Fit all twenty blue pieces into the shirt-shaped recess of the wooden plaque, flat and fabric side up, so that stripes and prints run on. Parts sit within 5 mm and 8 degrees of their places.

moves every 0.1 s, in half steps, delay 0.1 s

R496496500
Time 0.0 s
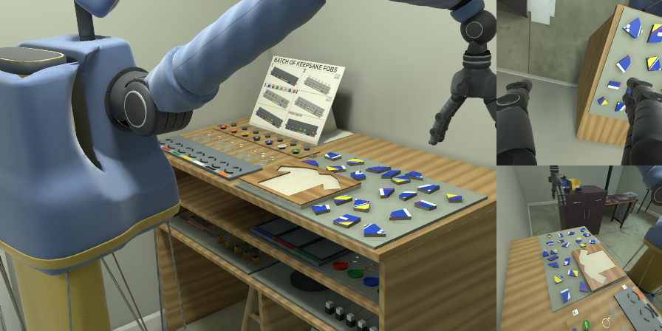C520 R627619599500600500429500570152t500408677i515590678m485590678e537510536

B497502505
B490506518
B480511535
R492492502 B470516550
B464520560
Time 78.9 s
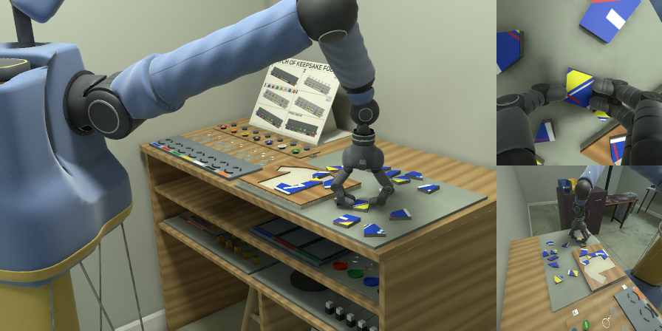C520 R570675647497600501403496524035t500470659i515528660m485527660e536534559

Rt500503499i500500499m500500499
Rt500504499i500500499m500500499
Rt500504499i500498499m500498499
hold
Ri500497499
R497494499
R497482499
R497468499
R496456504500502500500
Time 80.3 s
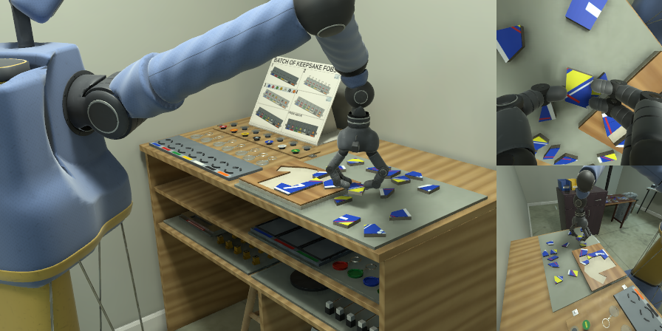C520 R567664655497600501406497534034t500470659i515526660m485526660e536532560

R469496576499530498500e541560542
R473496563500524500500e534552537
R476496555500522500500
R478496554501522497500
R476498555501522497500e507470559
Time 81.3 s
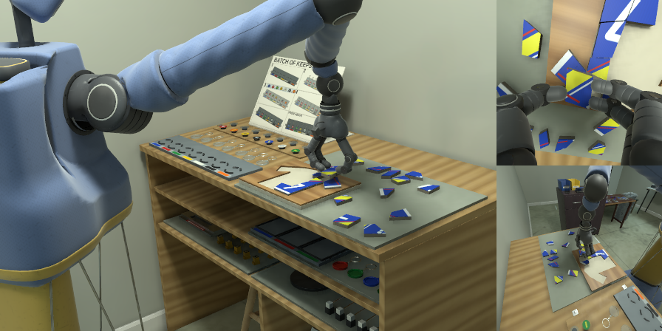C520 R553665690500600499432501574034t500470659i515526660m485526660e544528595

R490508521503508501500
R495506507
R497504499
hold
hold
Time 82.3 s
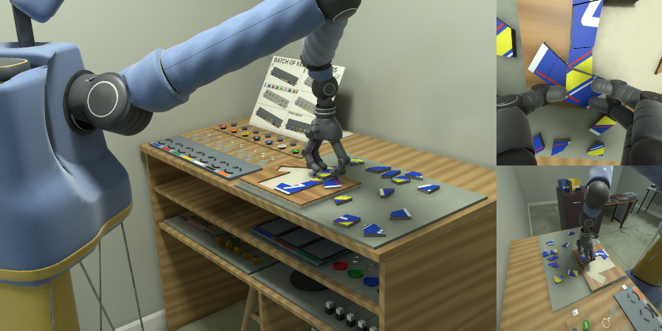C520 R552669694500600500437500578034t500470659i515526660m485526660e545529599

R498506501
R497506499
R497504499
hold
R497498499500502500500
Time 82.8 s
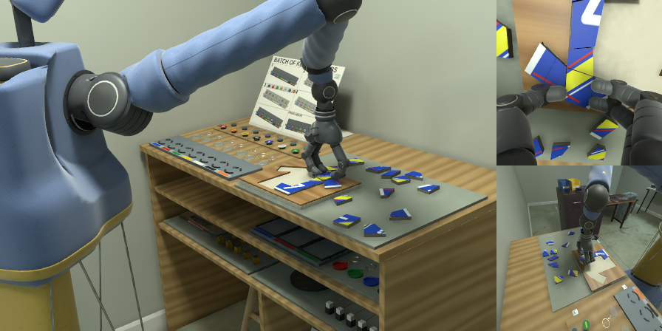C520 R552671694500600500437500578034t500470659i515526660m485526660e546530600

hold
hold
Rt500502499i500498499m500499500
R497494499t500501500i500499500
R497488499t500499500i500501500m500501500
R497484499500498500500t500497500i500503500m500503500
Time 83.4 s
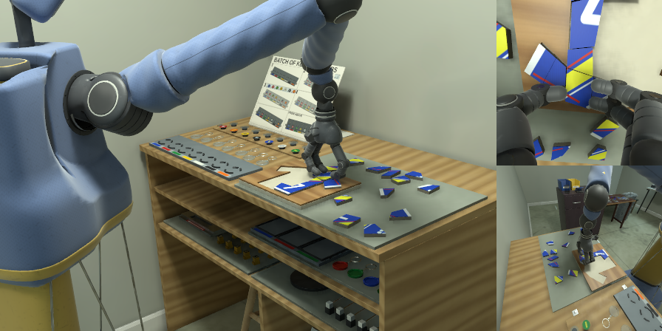C520 R552670694500600500438500579034t500470659i515526660m485526660e546530599

R501480497500494500500t500496500i500504500m500504500
R507478496500488500500t500495500i500506500m500506500
R522482491500468500500t500497500m500505500
R539486485501444502500e492486493
R553492480501428502500e487472502
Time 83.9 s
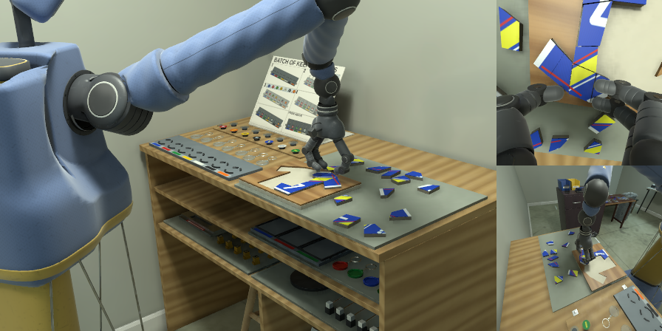C520 R555666693500600500425500566045t500465659i515533660m485533660e544526597

R558494478500422500500i500501500e487470509
R558496478502418499500e489478510
R558496478502416499500
R562496476500416500500
R561496474500416500500
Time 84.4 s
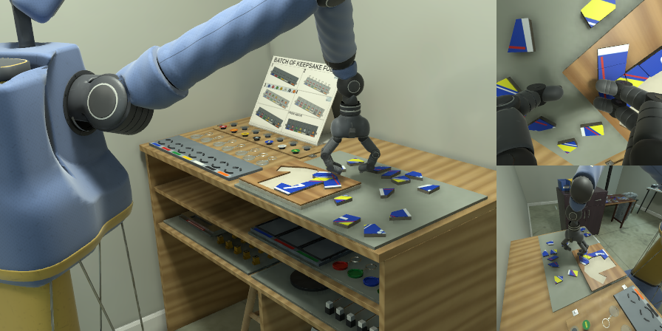C520 R570666688499600501400499506047t500464659i515534660m485534660e541520599

R562496476500414500500
R562496476500412500500
R564496477500412500500
R564496475502412499500e493482548
R565496474502410499500
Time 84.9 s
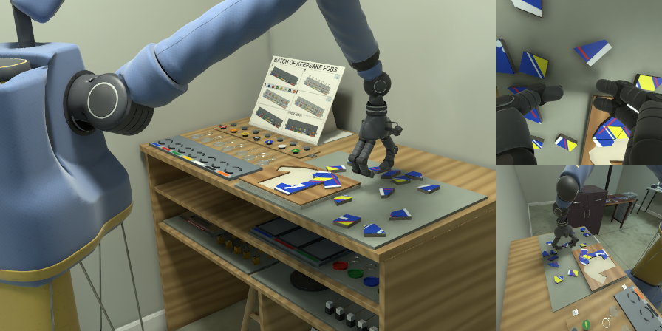C520 R589666681498600498432497427047t500464659i515534660m485534660e537512609

R565496474500408500500
R565498474499408498500
R565496474501410497500
R564496472502410499500
R563498473500410500500
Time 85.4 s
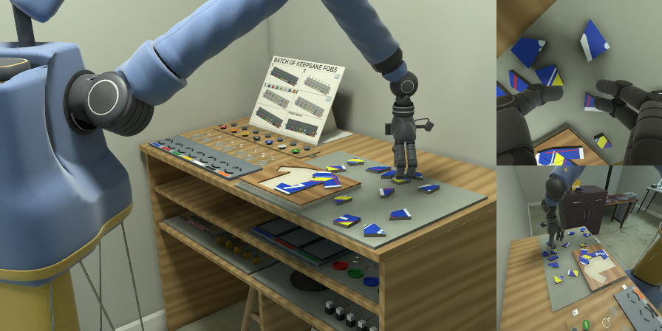C520 R606666675499600497502497400047t500464659i515534660m485534660e535509620

R558504478499418498500
R547512481501434497500
R532518484501454497500
R515522490502476499500
R504520496502490499500
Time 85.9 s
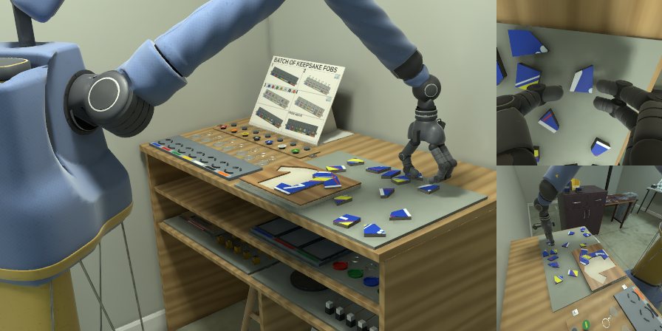C520 R621669670502600497565497424047t500464659i515534660m485534660e535512632

R499516498
R497506499
R496500500
hold
R497496499
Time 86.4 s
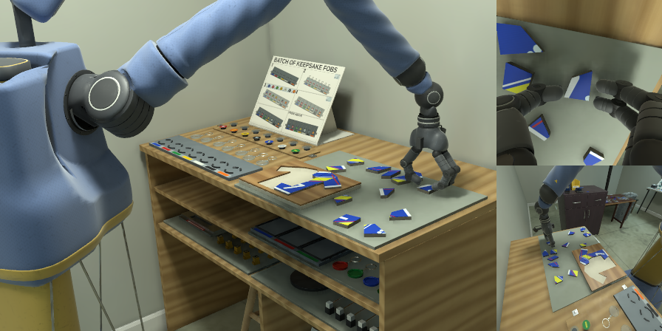C520 R621673670502600497567497426047t500464659i515534660m485534660e536513632

hold
hold
R497502499t500502500i500497500m500497500
R499508498t500504500i500495500m500495500
R499506498m500495500
Rt500506500i500495500m500495500
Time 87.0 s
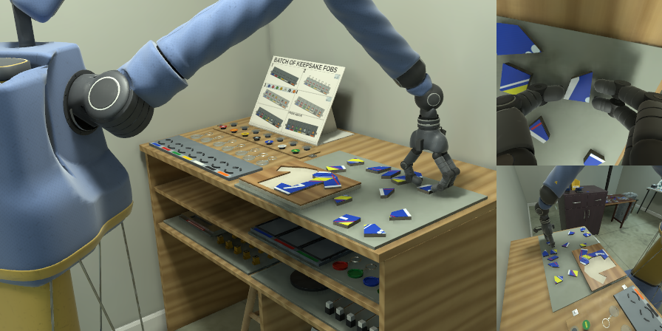C520 R621675669502600497567497425041t500467659i515530660m485530660e537514633

Rt500505500i500495500m500495500
Rt500504500i500495500m500495500
Rt500503500i500495500m500495500
Rt500498500i500499501m500501500
Rt500501498i500499499m500498499
Rt500502498i500498499
Rm500498499
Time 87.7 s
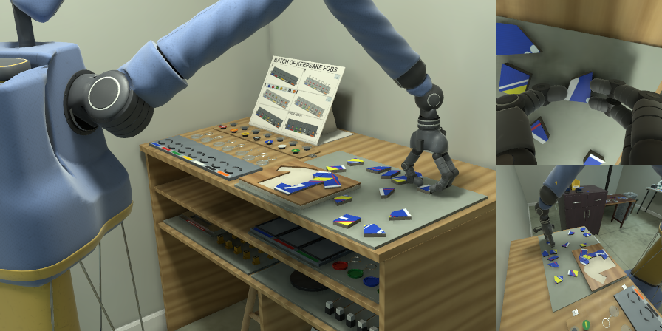C520 R621675669502600497567497425032t500471659i515525660m485526660e537514633

Rt500504499i500497499m500496499
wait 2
R497482499
R496468500
R491456504499504498500
R481454507500510500500
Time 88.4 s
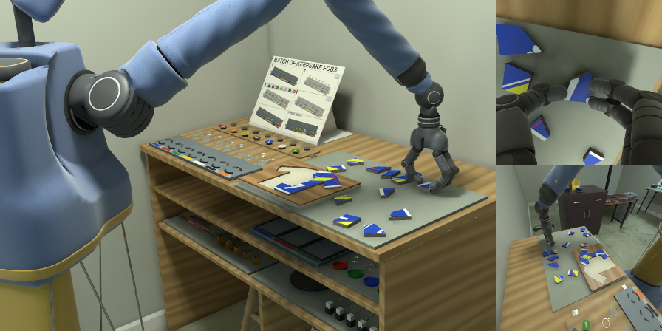C520 R621671670502600498566497425032t500471659i515524660m485525660e535511632

R456460520500528500500
R428472536500550500500e502494459
R401482549500566500500e508504449
R389490555501576502500
R384494558501580502500
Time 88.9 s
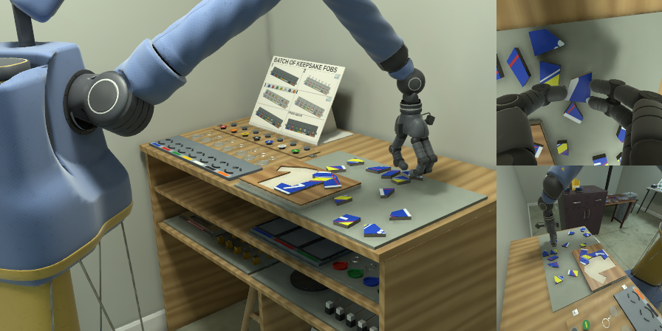C520 R604664678501600498531497405032t500471659i515524660m485525660e533506621

R382498559501580502500
R382498559500580500500
R382496559500580500500
R384496558501580502500
R385498557501578502500e534552479
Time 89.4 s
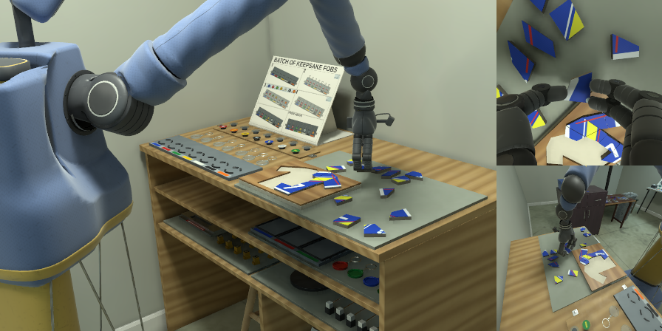C520 R574664694500600498458499409032t500471659i515524660m485525660e535509615

R387500556503576501500e555592466
R391500554502576499500e561610470
R406502544500566500500e542580499
R426506535500552500500
R450508525501532502500
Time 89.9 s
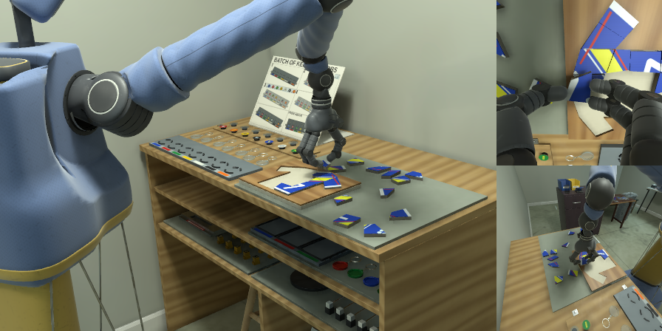C520 R547665708500600500411500454032t500471659i515524660m485525660e545526612

R474508511501514502500
R492508502501504502500
R497504499
R497500499
R497498499
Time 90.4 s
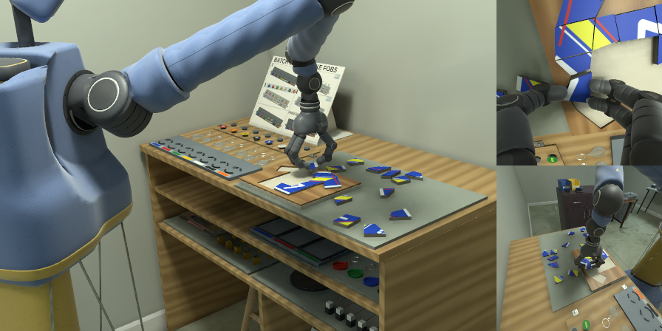C520 R542667710500600500407500464032t500471659i515524660m485525660e545527614

hold
hold
R496498497500502500500
R496500497500504500500
R496502497
R495502498
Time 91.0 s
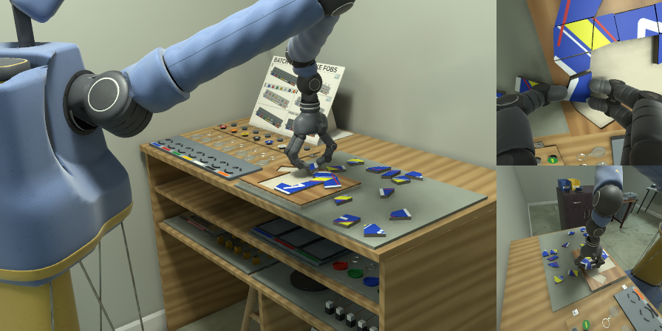C520 R542668710500600500406500465032t500471659i515524660m485525660e546528614

R495504498
R497504499
R499506498
R497506499
R497504499
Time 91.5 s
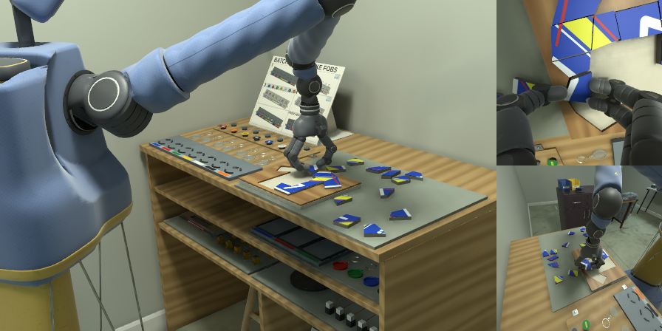C520 R542670710500600500406500465032t500471659i515524660m485525660e546528615

R499502498
R501502497
hold
hold
R498498501i500498500
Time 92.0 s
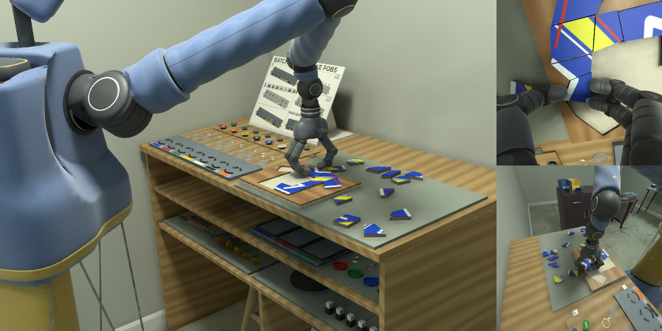C520 R542671710500600500406500465032t500471659i515524660m485525660e546529615

hold
hold
R497496499t500503499i500499500m500497499
R497494499t500501500m500499500
R497488499t500499500i500501500m500501500
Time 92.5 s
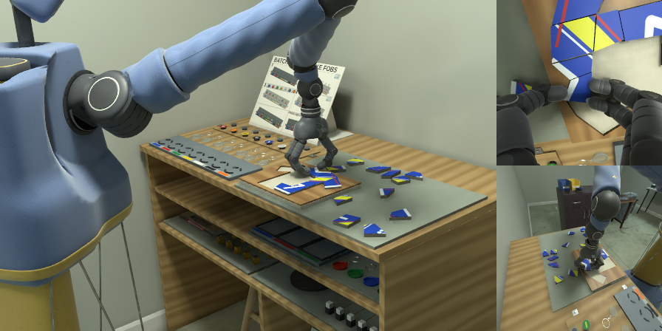C520 R542671710500600500406500465032t500471659i515524660m485525660e546529615

R497482499t500498500i500502500m500502500
R501478502500496500500t500496500i500504500m500504500
R508476507500488500500t500493500i500509500m500508500
R528480520500468500500t500495500
R549486536498446501500
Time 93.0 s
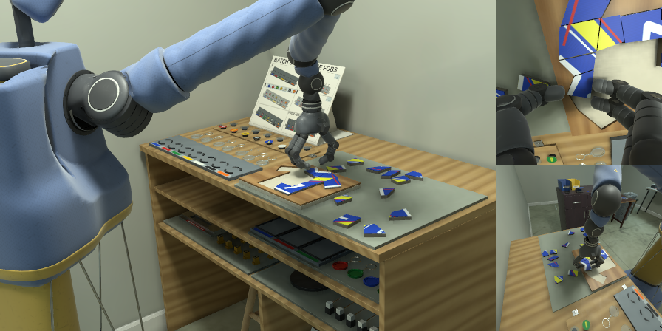C520 R545667712499600500411500454045t500465659i515532661m485532661e545526616

R567492549498430501500
R577494556498420501500
R579496557500414500500
R579496557500412500500
R579498557500414500500
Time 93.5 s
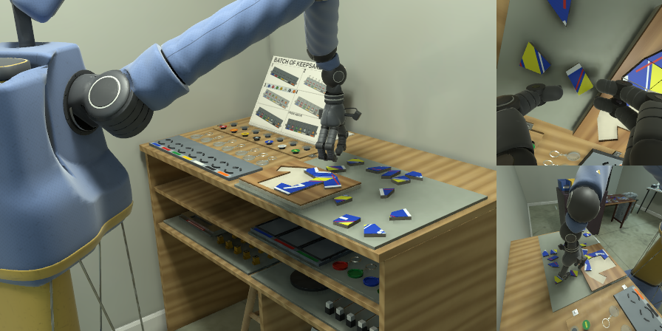C520 R565666726498600497465497407048t500464659i515534661m485534661e539520638

R576502554502418499500e482506589
R563508545502432499500e492522569
R547516532501448497500e505538547
R528520520501468497500e512540530
R513522507502484499500
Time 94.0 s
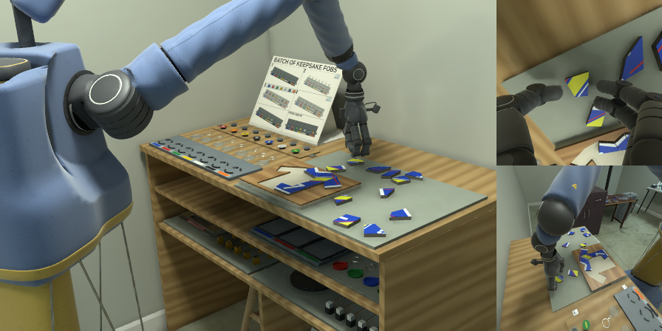C520 R581670737500600496520496402048t500464659i515534661m485534661e537524654

R503516501
R497510499
R496502500
hold
hold
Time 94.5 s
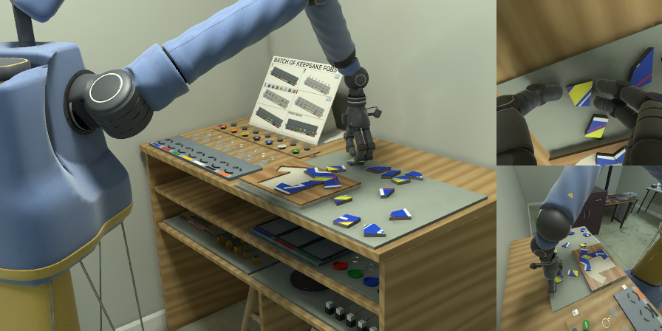C520 R581673738500600497522497402048t500464659i515534661m485534661e538526655

hold
R496504497t500505500i500496500m500496500
R495512498
Ri500494500m500494500
Rt500506500i500495500m500494500
R496496497t500500499i500494500m500494500
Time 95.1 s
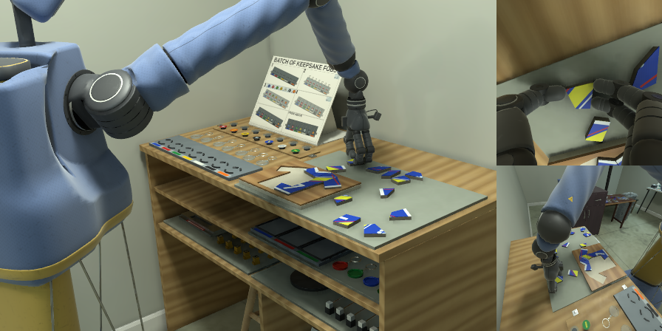C520 R581675738500600497522497402037t500469659i515529661m485529661e538527655

Rt500500499i500499499m500499499
Rt500502498i500498498m500499498
Rt500504499
Rt500504499m500498500
Ri500498500
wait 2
R497484499
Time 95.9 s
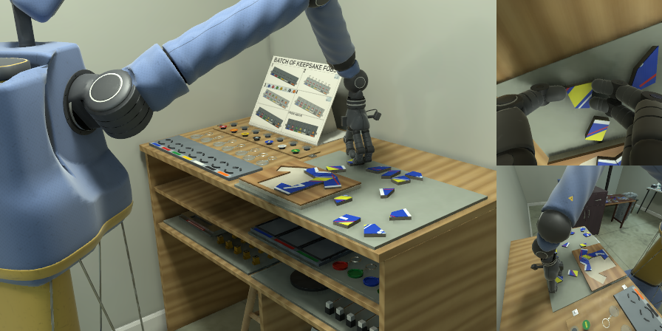C520 R581675737500600497522497402035t500469659i515527660m485527660e538526655

R497468499
R495454498499504498500
R489452492499514498500i500497499
R478460482500536500500
R469470469500558500500i500498500
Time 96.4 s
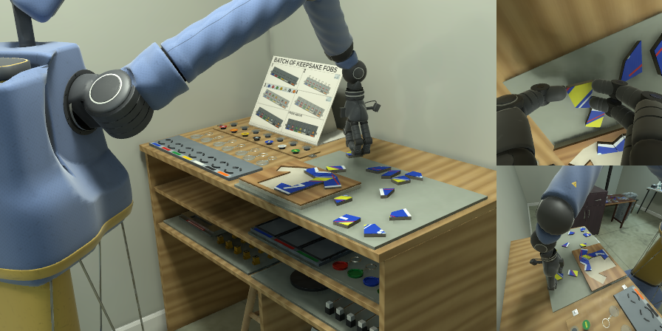C520 R579666736500600497509497400035t500469659i515528660m485527660e537521650

R457484459500578500500
R450492453500590500500i500497499e532530426
R446496451500594500500t500504499m500497499e533538423
R447496452500594500500
R447496452500592500500
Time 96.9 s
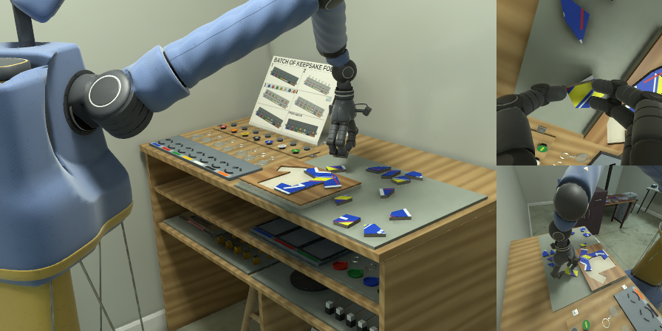C520 R567664724498600499435498424035t500470659i515528660m485527661e544527629

R449496452500592500500
R447496452498592501500
R447496452498592501500e518540442
R448496454499590498500e516542443
R450498453499590498500
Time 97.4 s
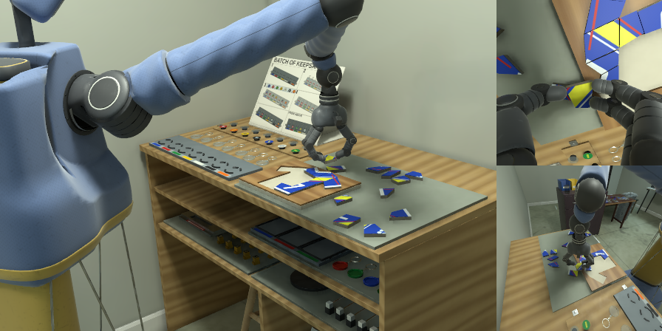C520 R554664711499600501400499499035t500470659i515528660m485527661e549536609

R451498455498588501500
R451496455498588501500
R451496455498588501500
R450498453498588501500e507538456
R454502456498584501500e505532462
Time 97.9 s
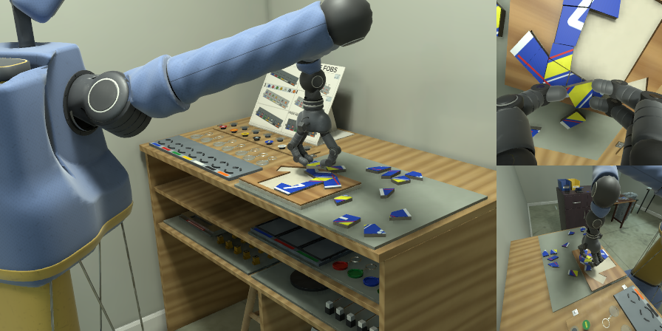C520 R541664699500600501431499573035t500470659i515528660m485527661e551544596

R460506464498572501500e497502477
R469506473498554501500e491476491
R479508486497532499500e493474504
R489508492498514501500e496486504
R496508497500504500500
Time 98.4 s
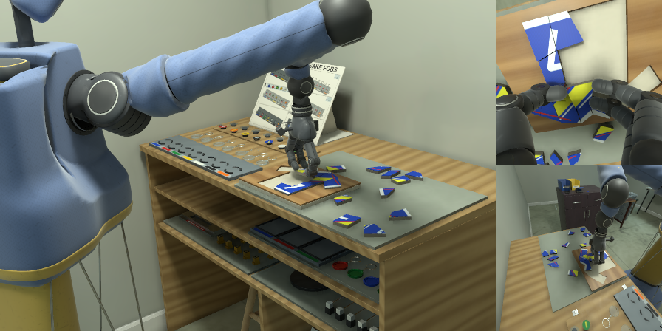C520 R534667693500600500468500595035t500470659i515528660m485527661e549541594

R499504498t500503499i500498499m500498499
hold
hold
hold
R497496499500498500500
R496498497500494500500
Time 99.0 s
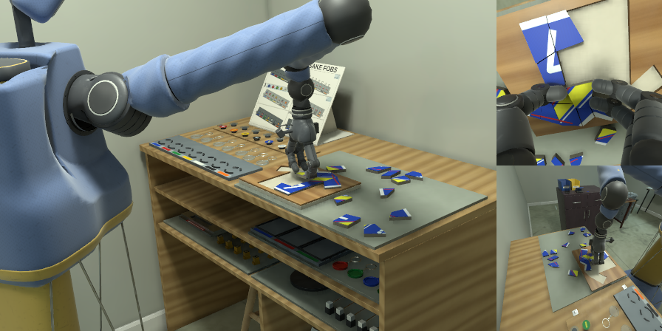C520 R535667693500600500468500595035t500470659i515528660m485527661e549541594

R498500496500490500500
R498504496
R497506499
R497508499
R497506499
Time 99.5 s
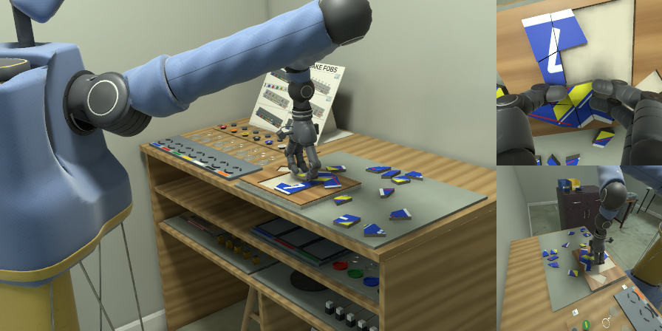C520 R535669693500600500463500593035t500470659i515528660m485527661e550541594

R499504498500504500500
R499500498500506500500
R499498498
hold
hold
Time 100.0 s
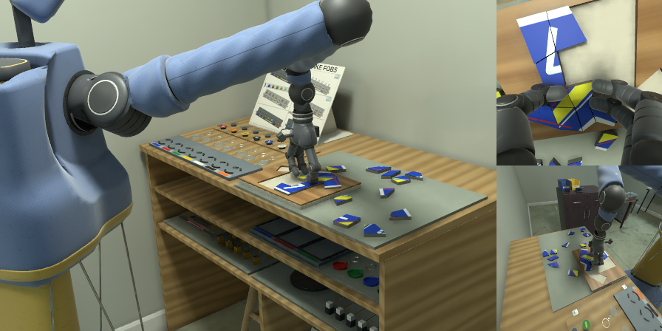C520 R535670693500600500466500594035t500470659i515528660m485527661e550542594

R497496499
R497494499t500501500i500499500m500499500
R497488499t500499500i500501500m500501500
R497484499t500498500i500502500m500502500
R498480496500496500500t500496500i500504500m500504500
R500480491500488500500t500495500i500506500m500507500
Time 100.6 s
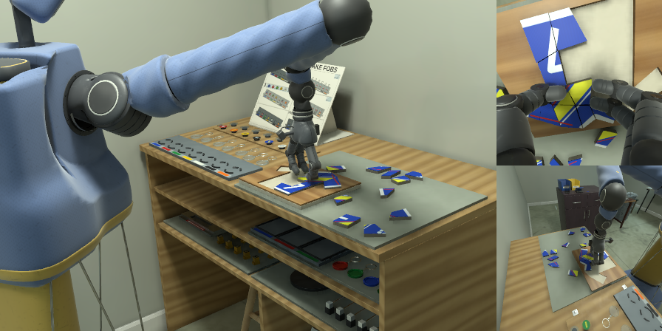C520 R535668692500600500465500594039t500468659i515529660m485529661e549541593

R504484476500466500500
R510486462502444499500
R514492451502430499500
R514494446500424500500m500500499
R510496453498430501500e501554444
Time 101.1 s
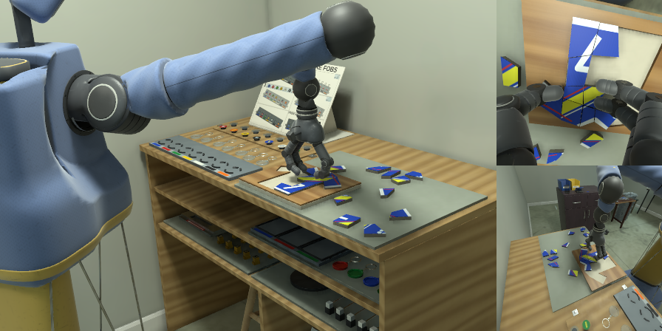C520 R538666682500600501424499564048t500464659i515534661m485535660e549549578

R508498462497442499500
R508498467499452498500
R507496470499454498500e495530462
R506498468498452501500e487482473
R507496465497450499500e478432482
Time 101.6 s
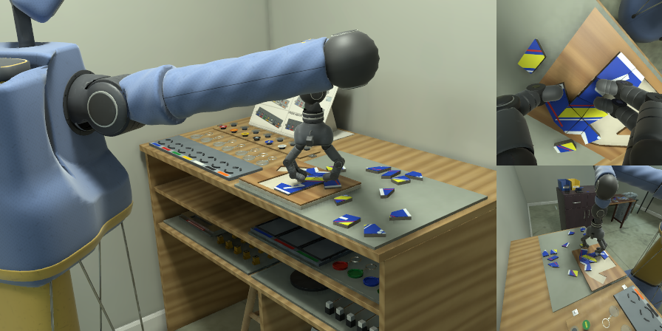C520 R541666673499600501402498521048t500464659i515534661m485534660e547557568

R508496462499450498500e473428478
R509496460500444500500e474446475
R512496452501432502500
R516496443501420502500
R516496438500414500500
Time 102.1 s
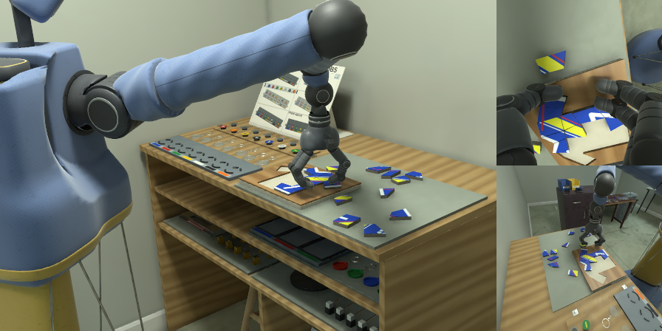C520 R545666661498600500407498463048t500464659i515534661m485534660e540540560

R514496439498412501500
R514496442498412501500
R516496443500412500500
R515496441500412500500
R514496439500412500500
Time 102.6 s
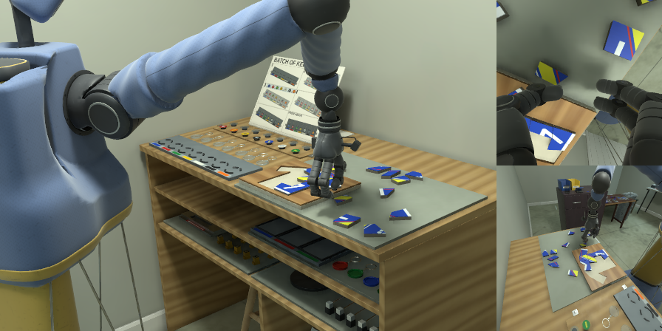C520 R549666647499600498456498410048t500464659i515534661m485534660e532529555

R514496439500412500500
R515496441500412500500
R515498441499414498500
R515500441499414498500
R512506447500424500500
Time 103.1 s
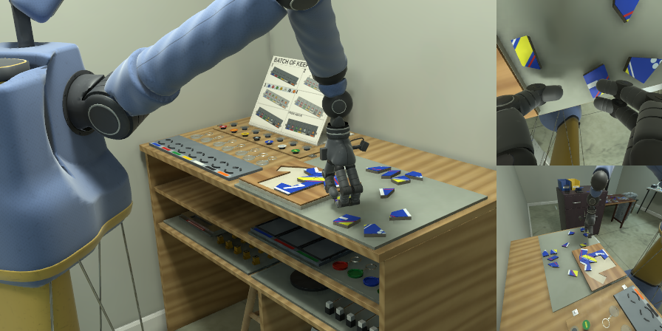C520 R554666629501600497543497410048t500464659i515534661m485534660e520514550

R510514457500438500500
R507520470499458498500
R503524483499478498500
R497522495500492500500
R497516499500498500500
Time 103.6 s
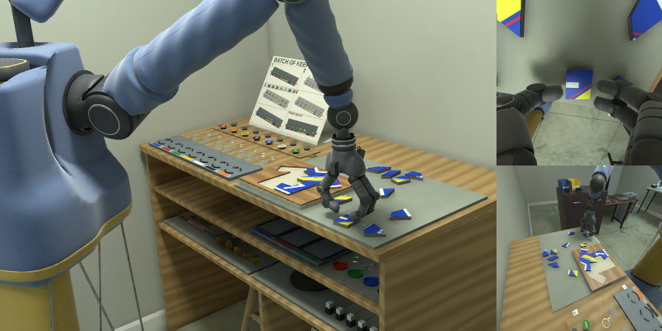C520 R556672623502600497570497429048t500464659i515534661m485534660e520514549

R498506501
hold
hold
R497498499
R497502499
R497506499
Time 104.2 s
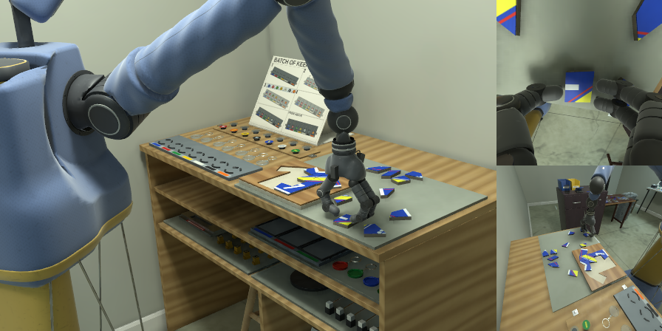C520 R556673623502600497571497429048t500464659i515534661m485534660e520514550

R497508499
R497506499
R497502499
hold
hold
